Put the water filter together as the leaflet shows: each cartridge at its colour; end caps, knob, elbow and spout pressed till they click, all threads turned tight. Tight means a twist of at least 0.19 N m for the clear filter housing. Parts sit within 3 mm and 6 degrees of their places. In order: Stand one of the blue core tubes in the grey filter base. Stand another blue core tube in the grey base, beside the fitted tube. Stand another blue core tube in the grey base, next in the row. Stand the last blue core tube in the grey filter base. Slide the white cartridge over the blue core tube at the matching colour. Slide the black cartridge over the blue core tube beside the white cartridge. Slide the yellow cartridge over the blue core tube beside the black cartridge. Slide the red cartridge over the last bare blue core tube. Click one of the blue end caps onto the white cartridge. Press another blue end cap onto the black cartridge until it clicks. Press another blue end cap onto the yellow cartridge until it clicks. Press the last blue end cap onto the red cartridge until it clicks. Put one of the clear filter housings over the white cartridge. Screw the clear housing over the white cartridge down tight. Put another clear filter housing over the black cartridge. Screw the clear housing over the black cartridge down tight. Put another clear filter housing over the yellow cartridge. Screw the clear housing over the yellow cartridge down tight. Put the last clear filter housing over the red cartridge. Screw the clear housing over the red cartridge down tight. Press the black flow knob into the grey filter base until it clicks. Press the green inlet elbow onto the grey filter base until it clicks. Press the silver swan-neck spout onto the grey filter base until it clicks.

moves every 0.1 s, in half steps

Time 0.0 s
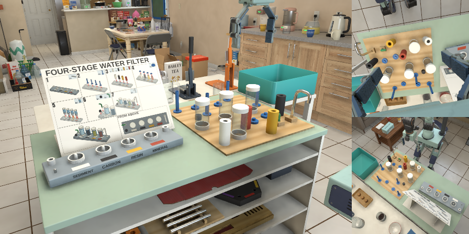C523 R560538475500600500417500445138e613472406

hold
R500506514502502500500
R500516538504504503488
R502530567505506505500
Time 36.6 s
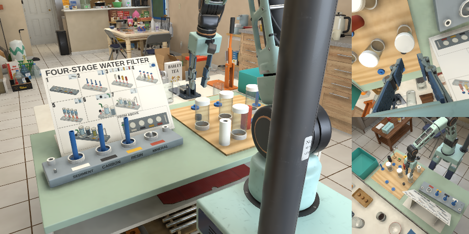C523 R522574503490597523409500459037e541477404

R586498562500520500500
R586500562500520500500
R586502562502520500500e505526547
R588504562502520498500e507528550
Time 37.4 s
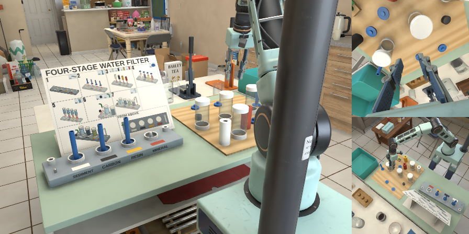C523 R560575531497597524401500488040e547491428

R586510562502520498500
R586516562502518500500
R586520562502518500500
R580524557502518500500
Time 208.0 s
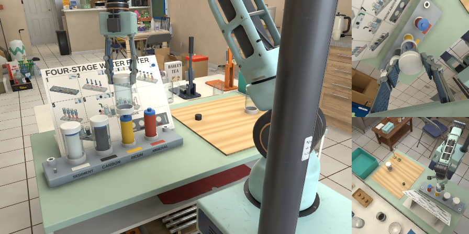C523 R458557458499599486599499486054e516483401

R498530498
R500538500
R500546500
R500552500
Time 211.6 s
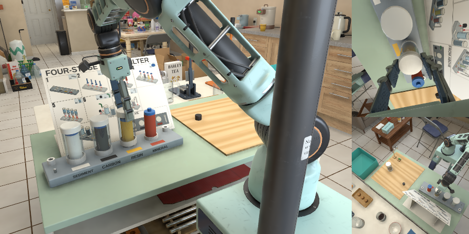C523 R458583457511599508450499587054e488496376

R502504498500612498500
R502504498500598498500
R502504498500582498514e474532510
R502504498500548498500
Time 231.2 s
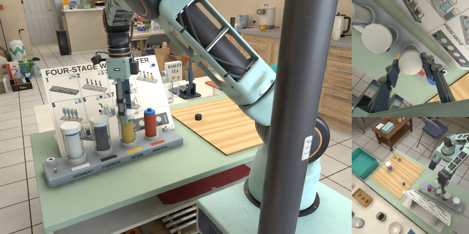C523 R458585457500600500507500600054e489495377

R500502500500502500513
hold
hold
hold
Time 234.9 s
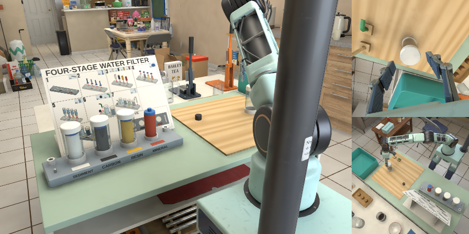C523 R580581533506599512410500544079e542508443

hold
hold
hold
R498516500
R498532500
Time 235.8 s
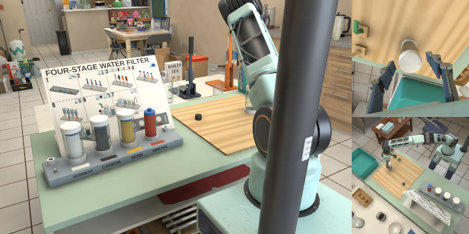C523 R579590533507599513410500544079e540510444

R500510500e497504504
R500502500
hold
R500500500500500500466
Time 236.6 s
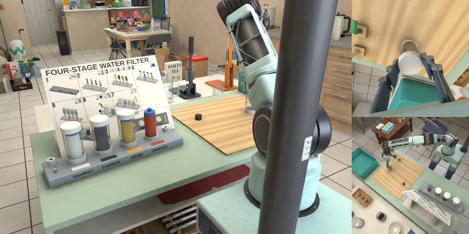C523 R579591533507599513410500544054e540510444

hold
hold
hold
R489482492500492500500
R474462484500478500500
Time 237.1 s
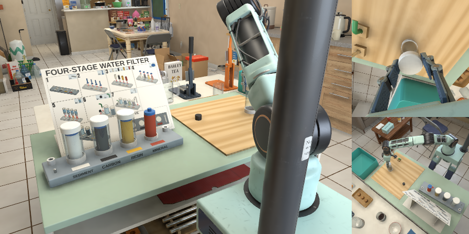C523 R579590533506599513409500542054e540509443

R450450470500456500500
R430454457498436500500
R419456449498426500500
R417460449498426500500
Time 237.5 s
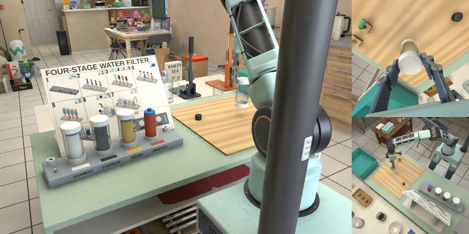C523 R564580524501599515400501499054e536496432

R420466451498428500500
R420468451498426500500e494460448
R419468449500426502500e495466453
R417468449500426502500
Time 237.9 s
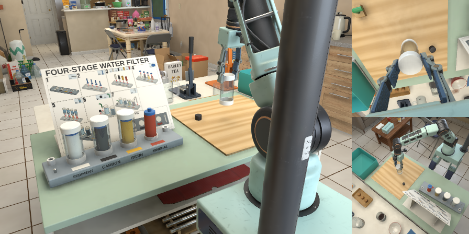C523 R549573514494599513413501451054e535486419

R421470449498428500500
R419470449498426500500
R420470451500426500500
R420470451500426500500
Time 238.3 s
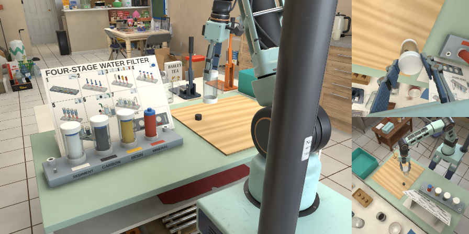C523 R529566502487599507458501409054e535481410

R419472449498426500500
R417474447498424502500
R421476449498426502500
R419476449500426500500
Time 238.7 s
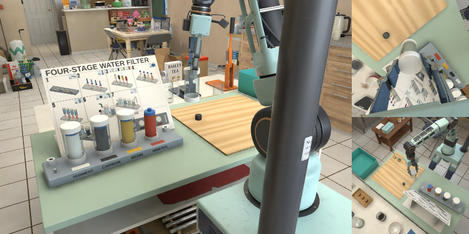C523 R511560490486599498515500401054e535479406

R420478451500428500500
R421478449500428502500
R422480452498428502500
R421482449498428500500
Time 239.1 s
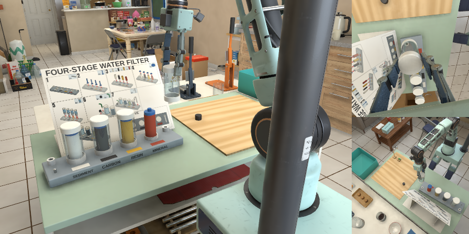C523 R493555479489599491566501425054e532479404

R424488452500432500500
R434494457500438502500
R450502470500452502500
R465512480500470500500
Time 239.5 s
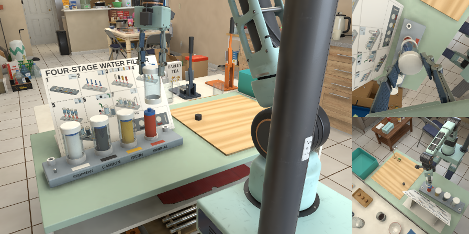C523 R479554470494599487593500462054e528480404

R483508489500486500500
hold
hold
hold
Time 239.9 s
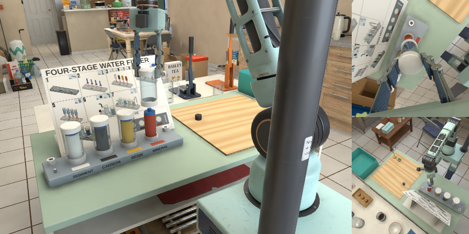C523 R477555469495599486595500468054e527480404

R498510500e492500499
R498520500e492502499
R498526500e496502501
R500530500500500502500e497502504
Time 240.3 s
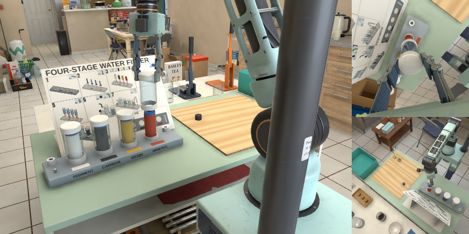C523 R476558469495599486595500468054e526481404

R500536500
R500546500500500500500
R500554500
R500556500
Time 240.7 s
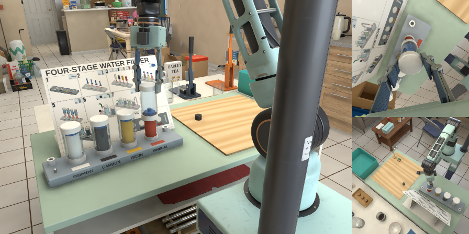C523 R476567469495599486595500468054e525481405

R502552500
R502548500
R500538502
R500530500
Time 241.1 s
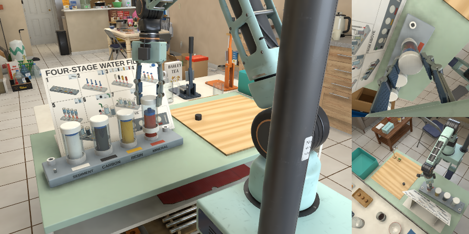C523 R476579469495599486595500468054e524483407

R500520500
R500514500
R500512500
R500508500
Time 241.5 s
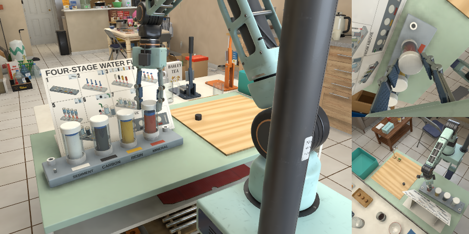C523 R476582469495599486595501468054e523483408

R500504500
hold
hold
R500500500500534500500
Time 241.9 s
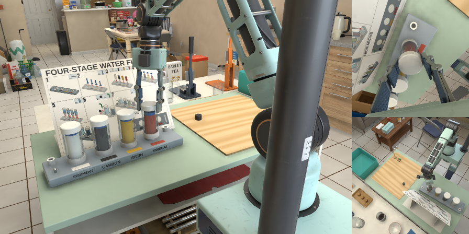C523 R476583469494599486594500465054e523483408

R500500500500570500500
R500500500500592500500
R500500500500606500500
R500500500500612500500
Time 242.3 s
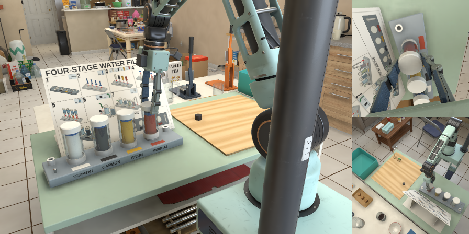C523 R476583469487599492555501417054e525480403

R500500500500614500500e498484459
R500500500500614500500
R500500500500614500500
R500500500500612500500
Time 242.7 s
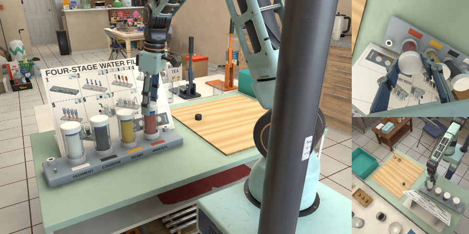C523 R476583468487599506462501408054e524478395

R500500500500614502500
R500500500500616502500
R500502500500616502500e465506476
R500502500498616502500
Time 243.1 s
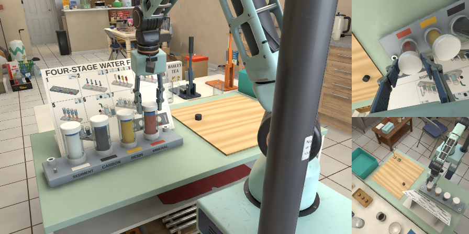C523 R476583468496599515405501470054e520478389

R500502500498614502500
R500502500500614502500
R500502500500614502500
R500502500500616502500
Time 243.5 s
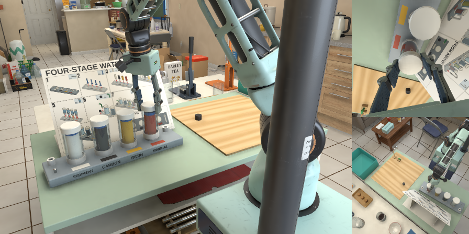C523 R476583468509599512416501554054e509482387

R500502500500616502500e439538501
R500502500500614500500
R500502500502616500500
R500502500500616500500
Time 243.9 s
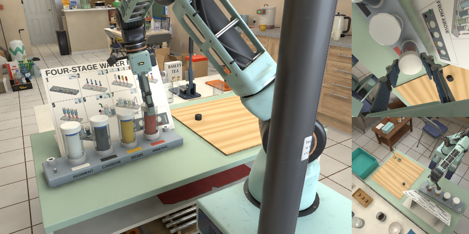C523 R476584469514599501487501599054e497490388

R500502500500612498500
R500502500500600498500
R500502500500582500514
R500502500500546500500
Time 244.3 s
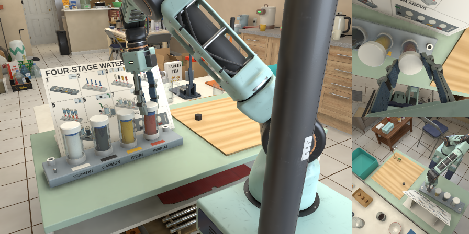C523 R476584469512599491553501585057e491496391

hold
hold
R500500500500494500500
R500500500502466500500
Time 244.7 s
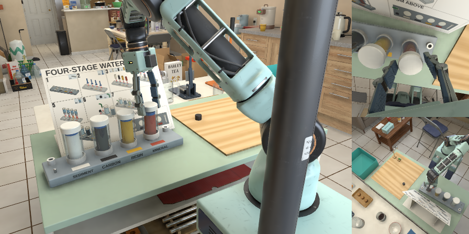C523 R476584469512599492551501586068e490497392

R500500500502434502500
R500500498501410504500
R500500498501396504500e535466483
R500498498499392504500
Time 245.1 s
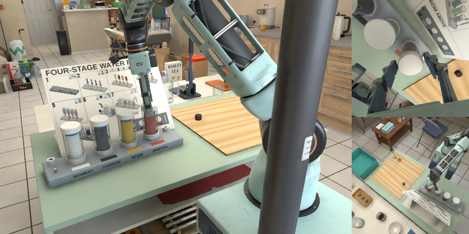C523 R476584468512599501483501599068e496491389

R500498500499388504500
R502498502499388504500
R500498500497390504500
R500500500495392503500
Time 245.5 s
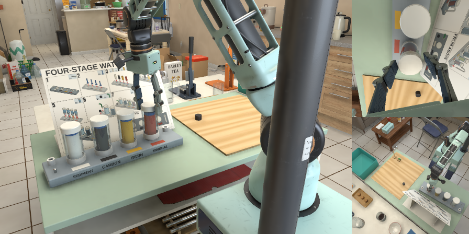C523 R476584468505600507415501552068e507484389

R502500500496390501500
R502498500496388501500e530488513
R500498500496390501500
R500500500496390499500
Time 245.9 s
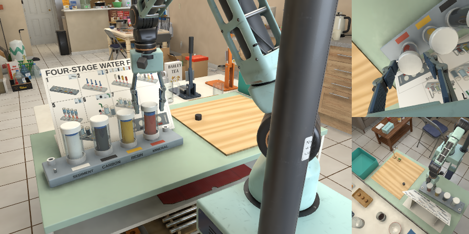C523 R476584468499600505404500470068e514481392

R500500500496390497500
R500500500496388497500
R500500502497390495500
R500500500499390496500
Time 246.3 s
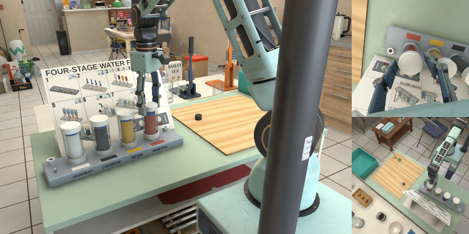C523 R476584469499600501459500409068e518481397

R498500500498390498500
R500500500500388498500
R502500500500390500500e509498507
R500500500500392500500
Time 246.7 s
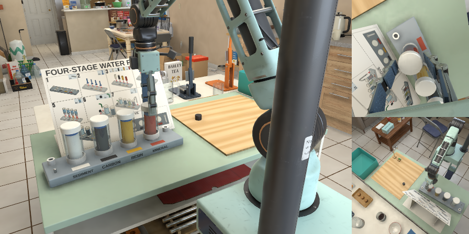C523 R476584469500600500542500409068e520481400

R500500500500388500500
R500500500500390500500
R500498500502392500500
R500500500502402500500
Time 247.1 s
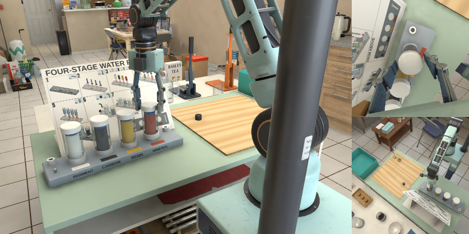C523 R476584469500600500595500470068e524480402

R500500500500420500479
R500500500500456500500
R500500500500486500500
hold
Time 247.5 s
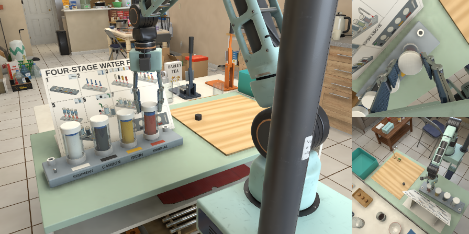C523 R476584469500600500600500498055e525480404

hold
hold
R500500500500506500500
R500500500500534500490
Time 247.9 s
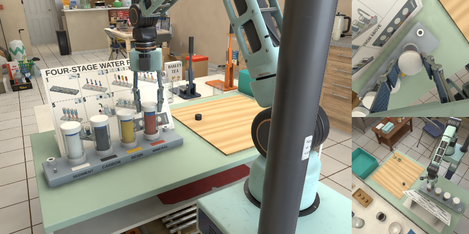C523 R476584469500600500600500496055e525480404

R500500500500566500500
R500502500500592500500
R500502500500606500500e482502487
R500502500500612500500
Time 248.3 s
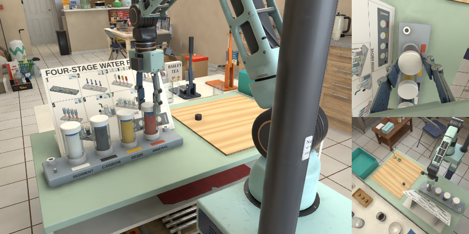C523 R476584469500600500570500429055e522480402

R500502500500616500500
R500502500500614502500
R500502500500612502500
R500502500500612500500
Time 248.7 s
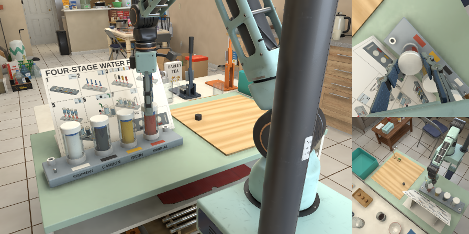C523 R476584469500600500491500400055e520481399

R500502500500616500500e478504486
R500502500500612500500
R500502500500614500500
R500502500498616500500
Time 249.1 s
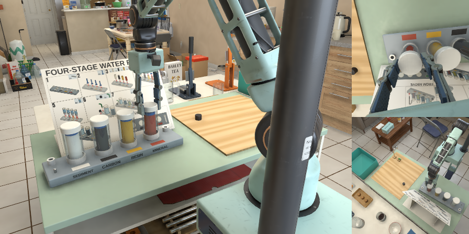C523 R476584469500600501418501443055e515481396

R500502500498612502500
R500502500500612502500
R500502500500612502500e476508486
R500502500500614502500
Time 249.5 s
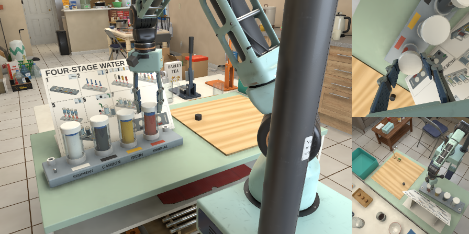C523 R476584469501600500403501525055e511483394

R500502500500616502500
R500502500500612502500
R500502500500612500500
R500502500500612500500e468514483
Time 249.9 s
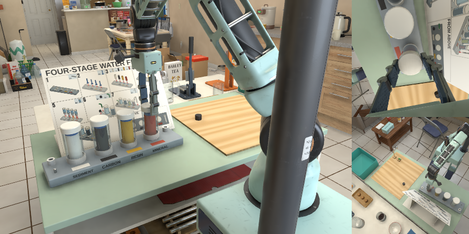C523 R476584469501600500447501585055e505485391

R500502500500612500500
R500502500500600500500
R500502500500582500500
R500502500500546500500
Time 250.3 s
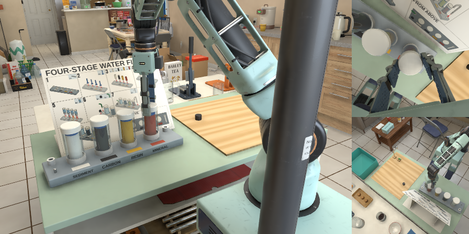C523 R476584469500600500522500597055e500488388

R500502500500516500500
hold
hold
R500502500500500500513
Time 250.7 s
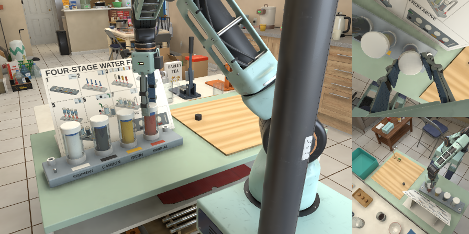C523 R476584469500600500525500597055e499488388

hold
hold
hold
R500498500500482500500
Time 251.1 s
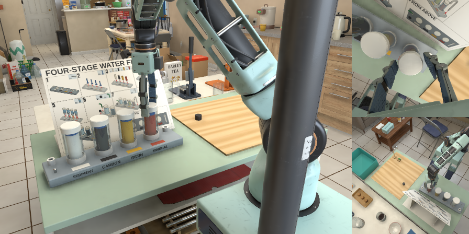C523 R476584469500600500524500597068e499488388

R500498500500448500500
R500500500500420500500
R500500500502398500500
R500500502502388500500e525488510
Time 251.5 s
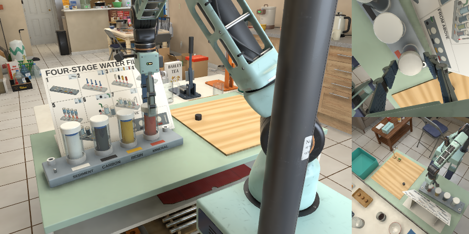C523 R476584469500600500471500596068e504486390

R502500500500386500500
R500500500500388500500
R500498500500388500500
R500498500500386500500
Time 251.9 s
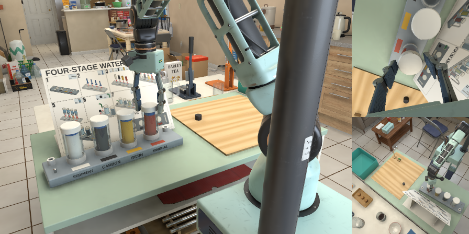C523 R476584469500600500404500529068e509483393

R500500500500388500500
R500500500502386500500
R500500500502388500500
R500500500500388500500
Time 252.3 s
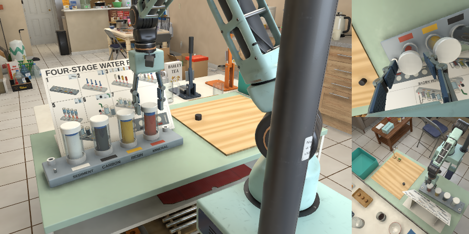C523 R476584469500600501416500446068e515482396

R500500500500388500500e511498510
R500500500500386500500
R500500498500388500500
R500500500500386500500
